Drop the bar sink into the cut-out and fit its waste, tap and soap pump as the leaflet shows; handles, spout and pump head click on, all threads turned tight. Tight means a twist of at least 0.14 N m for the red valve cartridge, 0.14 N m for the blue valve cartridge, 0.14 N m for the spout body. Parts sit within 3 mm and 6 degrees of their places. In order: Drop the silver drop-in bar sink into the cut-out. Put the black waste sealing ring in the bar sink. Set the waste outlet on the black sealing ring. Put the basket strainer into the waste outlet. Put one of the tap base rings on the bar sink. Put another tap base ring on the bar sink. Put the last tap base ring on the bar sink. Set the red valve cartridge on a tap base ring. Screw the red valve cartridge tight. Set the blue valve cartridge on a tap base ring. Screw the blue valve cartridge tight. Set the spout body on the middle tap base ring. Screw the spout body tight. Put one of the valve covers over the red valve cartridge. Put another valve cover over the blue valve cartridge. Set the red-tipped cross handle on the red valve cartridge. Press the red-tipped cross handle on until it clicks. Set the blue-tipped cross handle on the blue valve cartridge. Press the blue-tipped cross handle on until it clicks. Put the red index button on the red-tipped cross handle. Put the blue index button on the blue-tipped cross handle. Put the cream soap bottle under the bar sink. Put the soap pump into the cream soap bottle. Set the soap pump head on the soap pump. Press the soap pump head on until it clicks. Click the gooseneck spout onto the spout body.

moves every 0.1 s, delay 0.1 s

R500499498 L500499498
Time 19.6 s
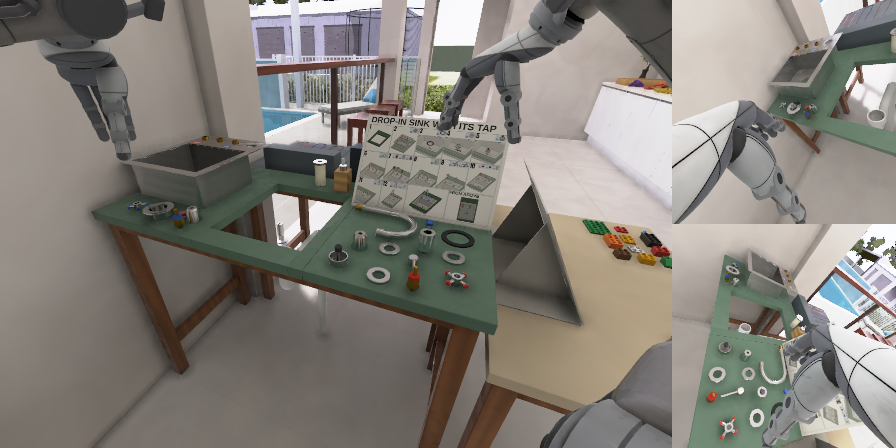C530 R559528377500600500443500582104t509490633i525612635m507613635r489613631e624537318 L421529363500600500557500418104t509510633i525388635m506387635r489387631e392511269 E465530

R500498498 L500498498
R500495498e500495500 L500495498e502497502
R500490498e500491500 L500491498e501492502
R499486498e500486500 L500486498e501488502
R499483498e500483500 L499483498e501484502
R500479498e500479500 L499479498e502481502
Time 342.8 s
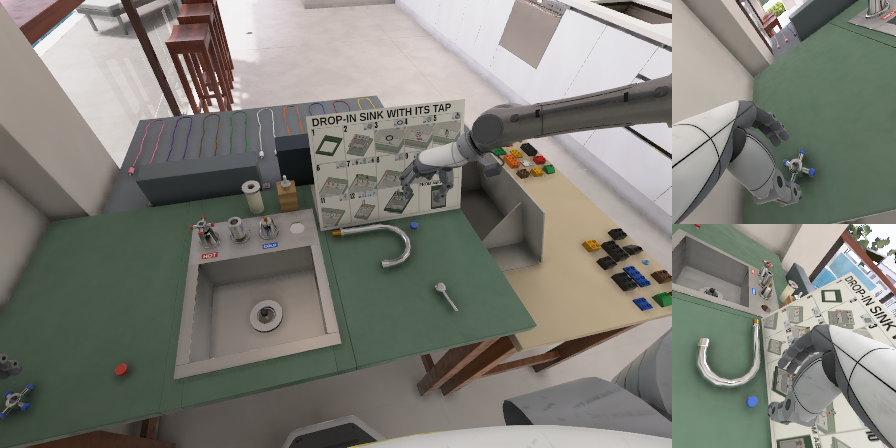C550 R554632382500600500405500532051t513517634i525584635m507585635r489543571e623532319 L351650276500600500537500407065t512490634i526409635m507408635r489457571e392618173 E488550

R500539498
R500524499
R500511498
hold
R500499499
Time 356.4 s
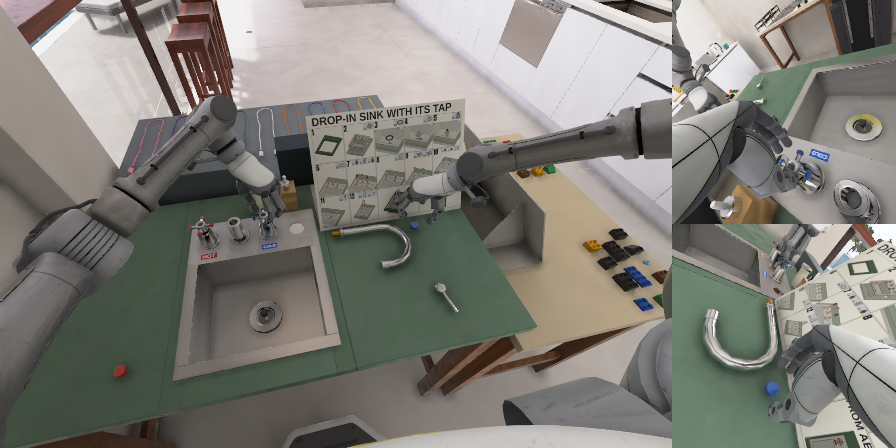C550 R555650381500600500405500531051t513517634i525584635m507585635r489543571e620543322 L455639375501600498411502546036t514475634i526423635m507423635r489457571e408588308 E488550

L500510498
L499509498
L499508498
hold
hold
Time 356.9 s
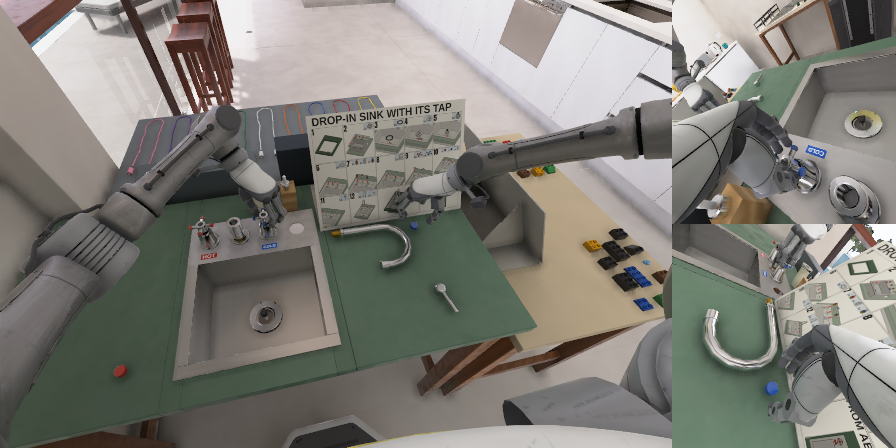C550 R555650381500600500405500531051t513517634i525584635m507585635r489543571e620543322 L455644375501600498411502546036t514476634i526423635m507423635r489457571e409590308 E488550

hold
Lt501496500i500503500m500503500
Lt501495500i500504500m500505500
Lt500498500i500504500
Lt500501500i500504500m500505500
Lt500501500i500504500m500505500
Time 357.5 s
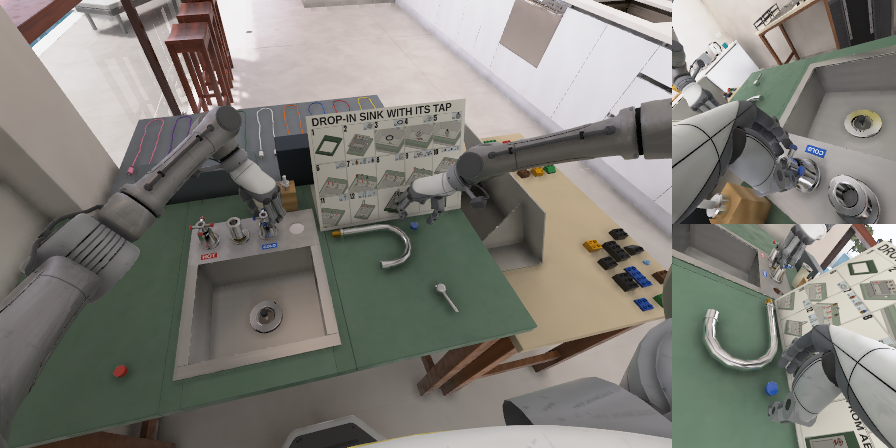C550 R555650381500600500405500531051t513517634i525584635m507585635r489543571e620543322 L455644375501600498411502546031t514474634i526427635m507428635r489457571e410590308 E488550

Li500504500
Lt500496499i499500500m500501499
Lt501490498i499501499m500502498r500500498
Lt501486497i499503499m499504498r500500497
Lt501486497i499505499m499505498r500500497
L500498498t501487497m499506498r500500497
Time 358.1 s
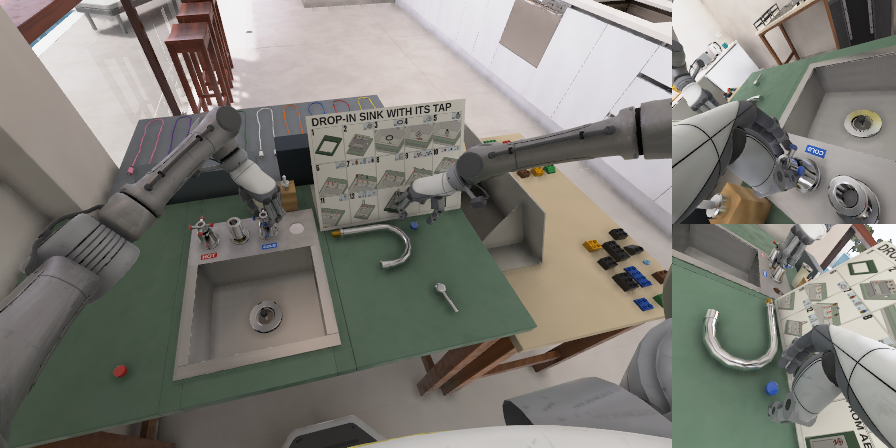C550 R555650381500600500405500531051t513517634i525584635m507585635r489543571e620543322 L455644375501600498411502546027t515473634i525429635m507430635r489456569e410590308 E488550

L500496498t501487497i500506499m500507498r500500497
L500495498t501486497r500500497
Lt501486497r500499497
Lt501486497r500499497
Lt501486496i499505498r500499497
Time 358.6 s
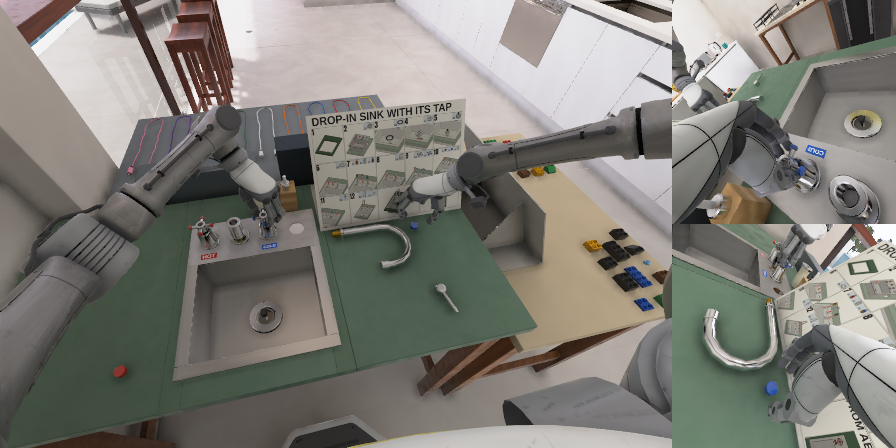C550 R555651381500600500405500531051t513517634i525584635m507585635r489543571e620542322 L455643375501600498411502546026t515473634i526430635m507430635r489456565e409590308 E488550

Lt501486496r500499497
Lt500493499i500503499m499503499r500500499
Lt500500501i501500500m500500501r500500502
Lt500501500i500499500m500499500
Li500499500
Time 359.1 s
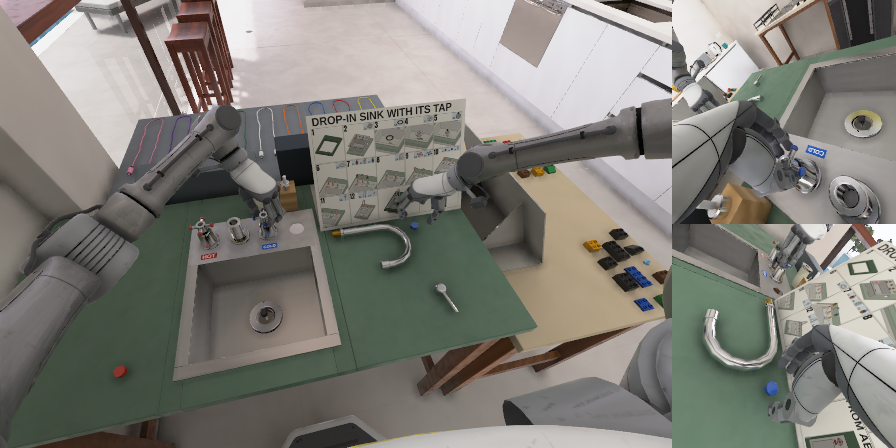C550 R555650381500600500405500531051t513517634i525584635m507585635r489543571e620542322 L455643375501600498411502546029t514474635i526430635m507429636r489455563e409590308 E488550

L499497499t500500499i500499500m500499499
L499496499i500498500m500499499
L499491498t499504499i500495500m500495499
L499484498t499508500i500491500m500489500r500501503
L494478491500498500500t498510500i500489500m500488500r500501505
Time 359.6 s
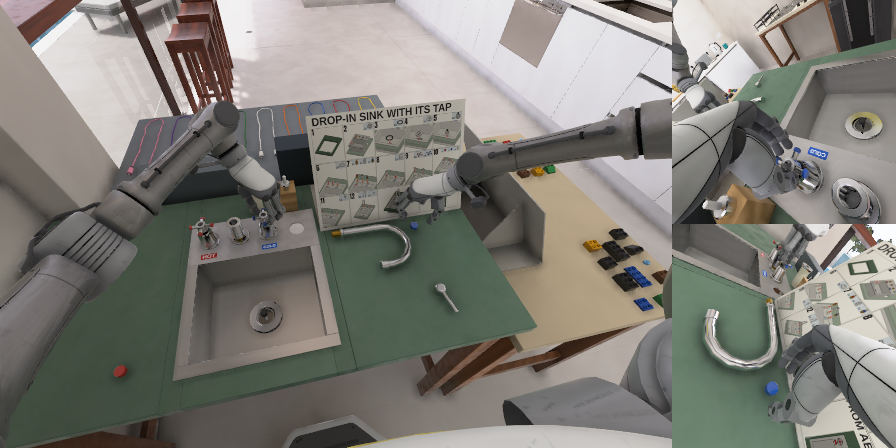C550 R555651381500600500405500531051t513517634i525584635m507585635r489543571e620543322 L455640375501600498411502546035t514477634i526426635m507426635r489455564e409589308 E488550

L484476476500495500500t499506500r500501506
L474483463500491500500t500501500i500495500e453512469
L468495455500488499500m499499500
L466503452500484499500r500500501
L466507451499480500500r500500501
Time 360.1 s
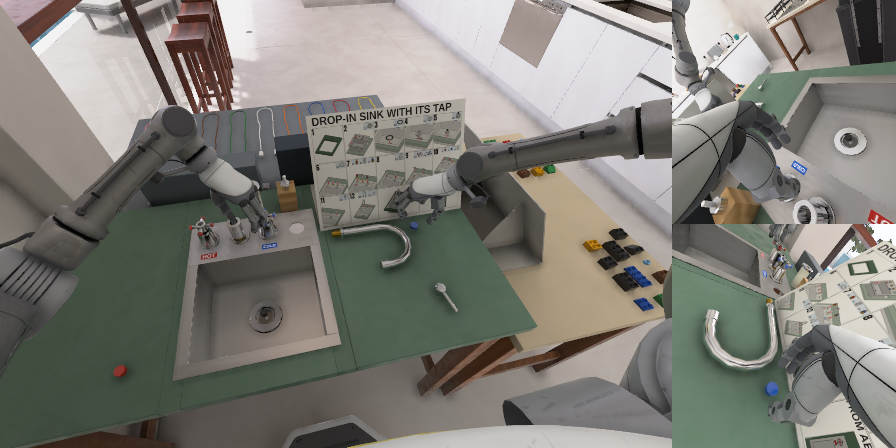C550 R555650381500600500405500531051t513517634i525584635m507585635r489543571e620542322 L444633360501600499406501533052t513483634i526415635m507415635r489456570e390593296 E488550

L467507451499476500500
L467507451499472499500
L467507451500469499500
L466507451500467500500
L467507452499467500500
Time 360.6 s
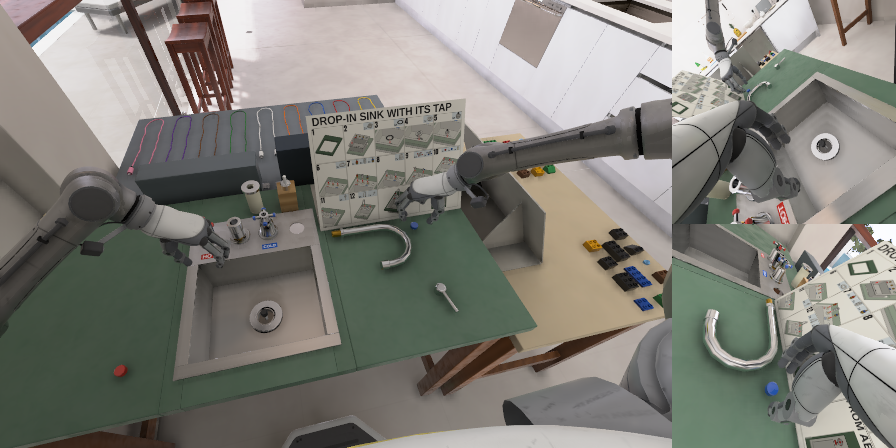C550 R555650381500600500405500531051t513517634i525584635m507585635r489543571e621543323 L427636335501600500401501483052t513483634i526415635m506415635r489456571e367603260 E488550

L467507452499467500500e485503421
L468507452500469500500
L468507452500472501500
L468507452500476501500
L467508453499480501500e506490430
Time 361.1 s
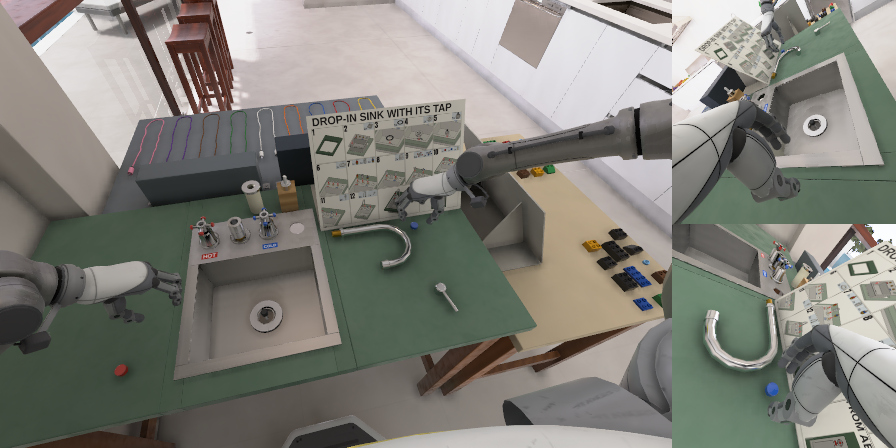C550 R555650381500600500405500531051t513517634i525584635m507585635r489543571e621543323 L410640310501600501426501433052t513483634i526415635m506415635r489456571e359602217 E488550

L468511454499484501500e511490435
L469515455500487501500e515489440
L475519464500491501500e515494454
L486520480499495501500
L494517493499497500500
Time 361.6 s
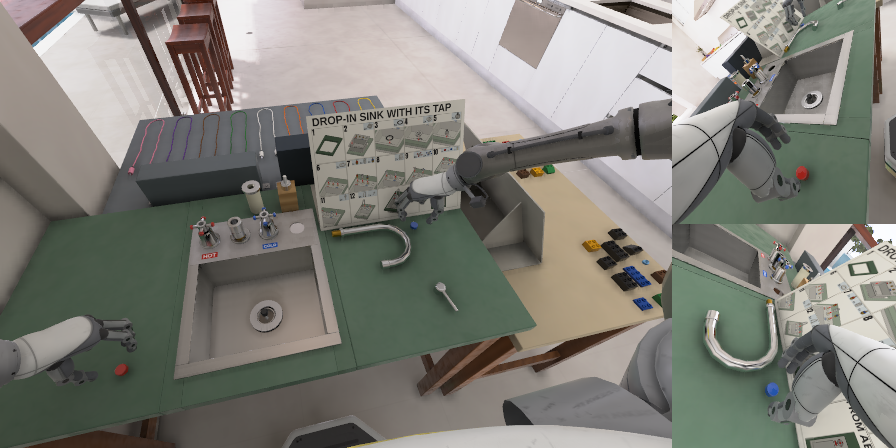C550 R555650382500600500405500531051t513517634i525584635m507585635r489543571e620543324 L395647289500600501444501417052t513483634i526415635m506415635r489456571e365597184 E488550

hold
L500502499
hold
hold
hold
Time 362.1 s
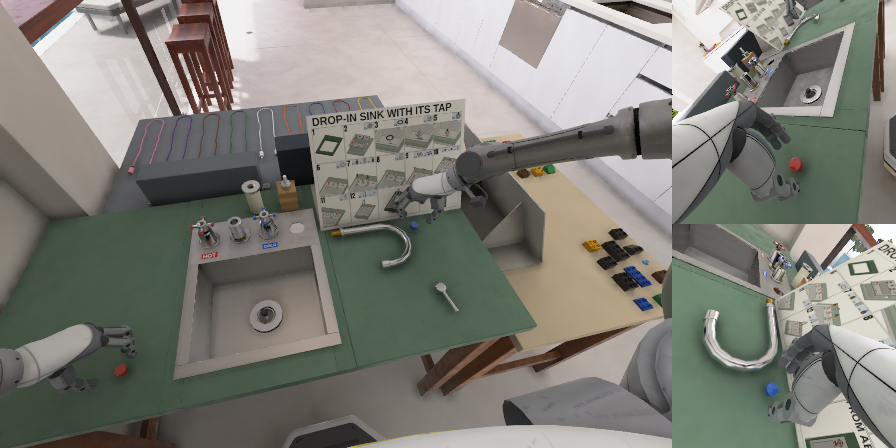C550 R555650382501600500405500531051t513517634i525584635m507585635r489543571e620543323 L394650288500600500446500416052t513483634i526415635m506415635r489456571e367598181 E488550

hold
hold
L501500500
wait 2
L500499499
L500500499t500498500i500502500m500501500
L500506500t501495500i500505500m500505500
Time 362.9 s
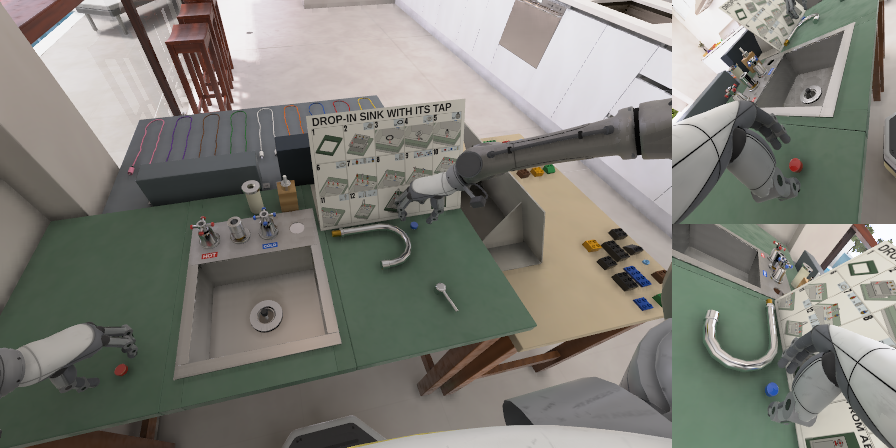C550 R555650382501600500405500531051t513517634i525584635m507585635r489543571e620543324 L394650288500600500446500416052t513483634i526415635m506415635r489456571e368599182 E488550

L500512500500501501500t501492500i500508500m500508500
L500515500t502490500i500510500m500510500
L500514500t502490500i500511500m500511500
L501509499t501491500i500511500m500511500
Lt501491500i500511500m500511500
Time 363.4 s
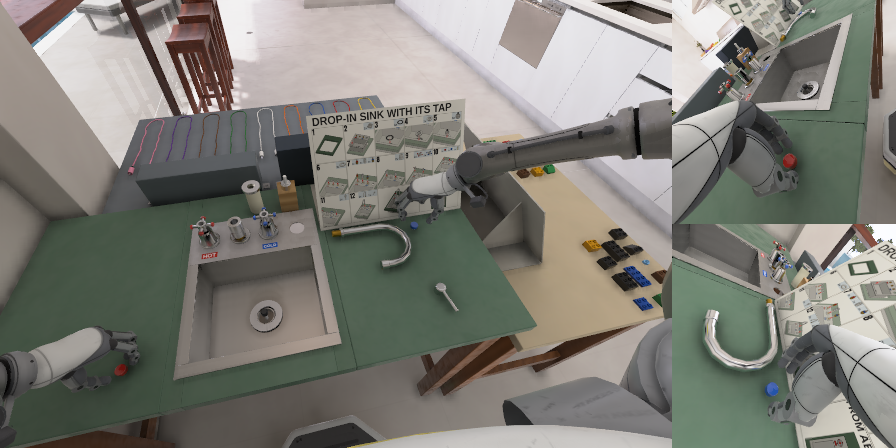C550 R555650382501600500405500531051t513517634i525584635m507585635r489543571e620543323 L394656289499600500445500416030t515473634i526426635m506426635r489456571e369601182 E488550

Lt501491500i500505500m500505500
L500499499t500498500i500505500m500505500
Li499501499m500501499
Lt500495498i499504499m500504498r500500498
Lt501489496i499504498m500505497r500500497
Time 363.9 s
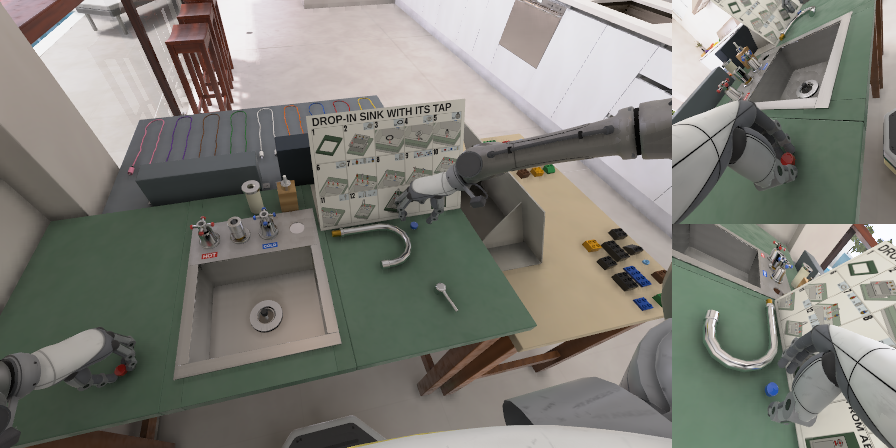C550 R555650382501600500405500531051t513517634i525584635m507585635r489543571e620543324 L394657289499600500445500416016t516467634i526436636m506435636r489456571e369602182 E488550

Lt501489496m500504498r500500497
Lt501489497i499506498m500506498r500500497
Lt500490497r500500497
L500498499t500490498r500500497
L500493500t500490498r500500497
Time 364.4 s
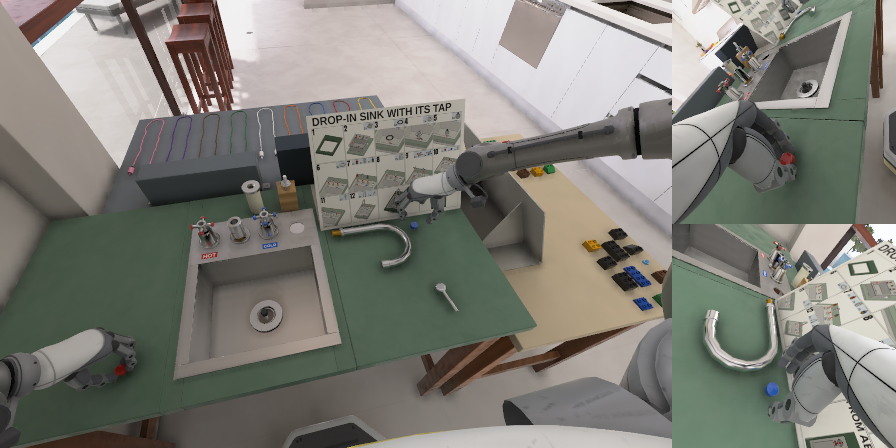C550 R555650382501600500405500531051t513517634i525584635m507585635r489543571e620543324 L394657289499600500445500416014t516465633i526436635m507435635r489456567e369602182 E488550

L501486502t500489498r500499497
L504479513500501500500t500489497r500499497
L508475526500503500500t500489497r500499497
L511477538500505499500t500489497r500499498e485506547
L512481545500506499500t500489497r500499498e487509556
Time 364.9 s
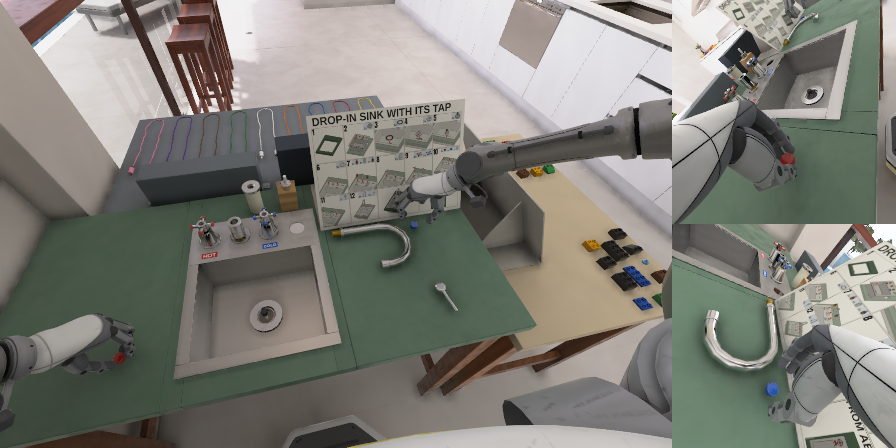C550 R555650382501600500405500531051t513517634i525584635m507585635r489543571e620543324 L396649295499600500443500418014t516466634i526436635m507436635r489455562e365600189 E488550

L513484548500508500500t500489497r500498499e489508561
L513485548501510500500t500489497e492504562
L513485548501511500500t500489497e495502562
L513485548501513500500t500489497i499505499e498500563
L514485548501513500500t500489497e502499564
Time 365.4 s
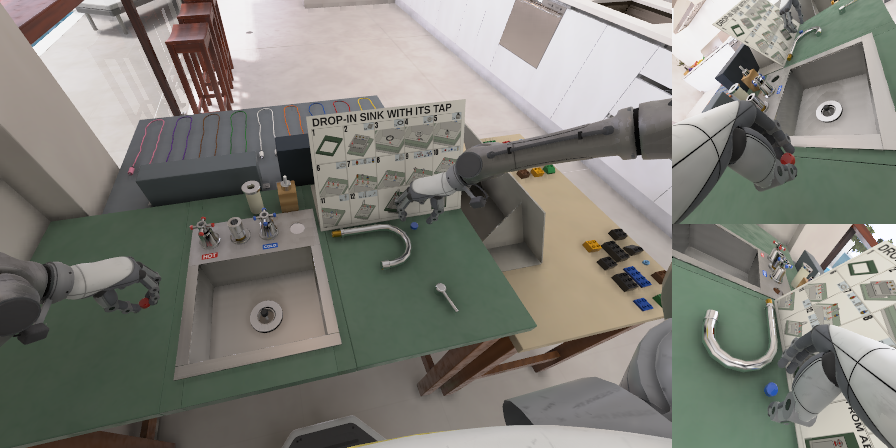C550 R555651381501600500405501531051t513517634i525584635m507585635r489543571e620543323 L402641319499600500431499428013t516466634i526436635m507436635r489453560e360603220 E488550

L514485547500513499500t500489497e506497562
L513485547500512499500t500489496e510496561
L513484548501511500500t500489496
L513485547501509500500t500489496
L513486547501507500500t500489497
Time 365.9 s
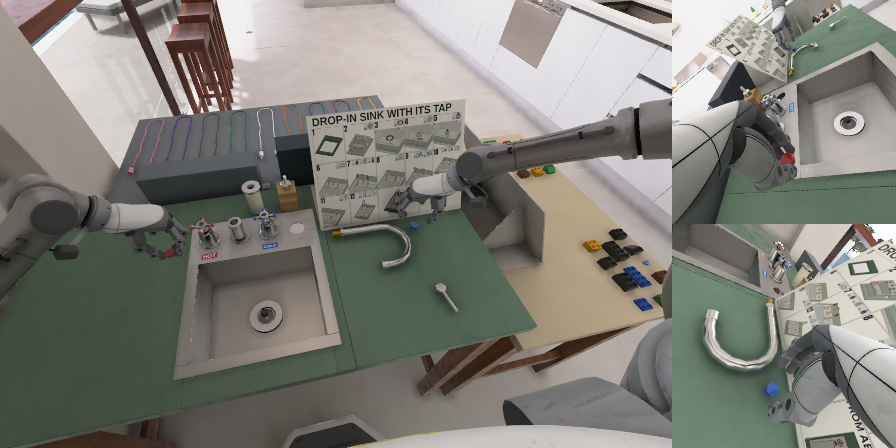C550 R555651381501600500405501531051t513517634i525584635m507585635r489543571e621543323 L409634345500600499416500446013t516465634i526436636m507436635r489453560e363601252 E488550

L513492546501506500500t500489497
L512499542501504500500t500489497
L508508526501502500500t500489497
L503513510t500489497
L499510500t500489497
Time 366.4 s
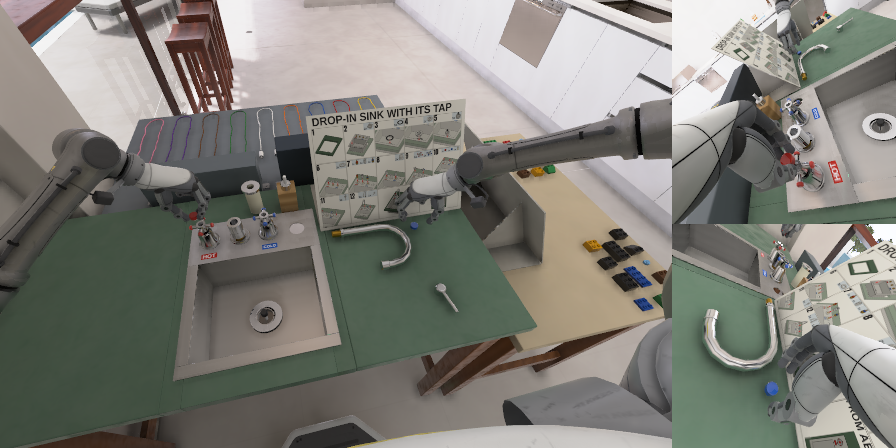C550 R555651381501600500405500531051t513517634i525584635m507585635r489543571e620543322 L415632367500600499411500454013t516465634i526436636m507436635r489453560e373597275 E488550

L499503497501500500500t500489497
L499500498t500489497
Lt500489497
Lt500489497
L500503500t500489497
